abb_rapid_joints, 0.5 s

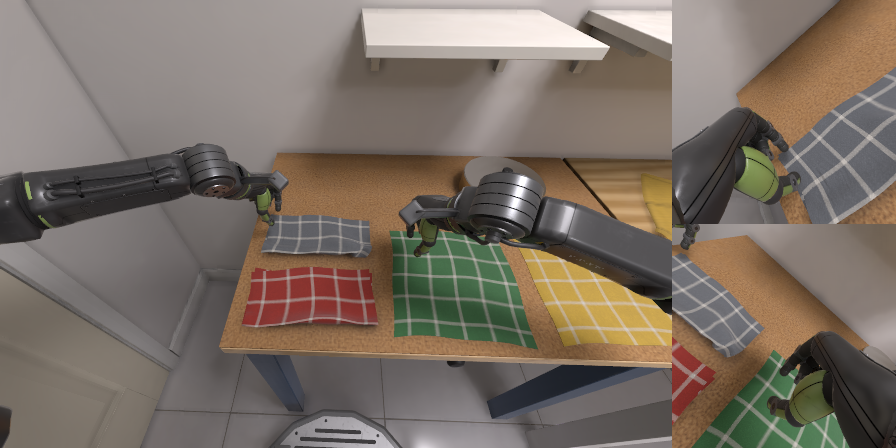R joints 65 51 -65 128 -131 82 -117, 440 -137 887, -1 8 -100, 99 17 0, 17, tips 15 25 125, 15 69 125, 7 44 74, -10 40 66, -22 39 59. L joints 88 48 -97 106 57 -56 61, 536 158 854, -1 -9 -100, -98 17 0, 17, tips 15 -25 124, 15 -69 125, 6 -44 74, -10 -40 66, -22 -39 60. Torso joints 342. Base. Head 2 48. Camera 101 3 1309, 67 2 -74, 3 -100 0
T_ROB_R: MoveAbsJ [64.5,50.6,-64.8,128.4,-130.6,82.3,-116.8], vmax, fine, tool0;
T_ROB_R: g_MoveTo 16.8;
T_ROB_R: Set_thumb [14.8,24.6,124.5];
T_ROB_R: Set_index [15.0,69.2,125.2];
T_ROB_R: Set_middle [6.7,43.5,73.9];
T_ROB_R: Set_ring [-9.6,40.1,65.8];
T_ROB_R: Set_little [-21.7,39.5,59.3];
T_ROB_L: MoveAbsJ [87.8,48.3,-97.1,105.9,56.9,-55.8,60.6], vmax, fine, tool0;
T_ROB_L: g_MoveTo 16.6;
T_ROB_L: Set_thumb [15.1,-24.8,123.9];
T_ROB_L: Set_index [15.5,-69.1,125.1];
T_ROB_L: Set_middle [6.5,-43.6,74.2];
T_ROB_L: Set_ring [-9.9,-40.2,66.4];
T_ROB_L: Set_little [-21.6,-39.4,60.0];
Set_torso [342.4];
Set_base [0.0,0.0,0.0];
Set_head [2.0,48.0];

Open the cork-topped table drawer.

T_ROB_R: MoveAbsJ [64.5,50.6,-64.8,128.3,-130.6,82.2,-116.9], vmax, fine, tool0;
T_ROB_R: g_MoveTo 16.9;
T_ROB_R: Set_thumb [14.7,24.6,124.9];
T_ROB_R: Set_index [14.6,70.1,125.0];
T_ROB_R: Set_middle [5.8,43.7,73.1];
T_ROB_R: Set_ring [-9.7,40.2,65.0];
T_ROB_R: Set_little [-21.4,39.7,58.5];
T_ROB_L: MoveAbsJ [91.2,53.9,-95.2,110.7,61.6,-58.6,57.4], vmax, fine, tool0;
T_ROB_L: g_MoveTo 17.3;
T_ROB_L: Set_thumb [15.3,-24.2,124.0];
T_ROB_L: Set_index [15.3,-69.6,125.1];
T_ROB_L: Set_middle [6.4,-43.6,74.3];
T_ROB_L: Set_ring [-10.0,-40.2,66.6];
T_ROB_L: Set_little [-21.4,-39.4,60.2];
Set_base [-0.2,0.1,0.0];
Set_head [1.9,47.9];
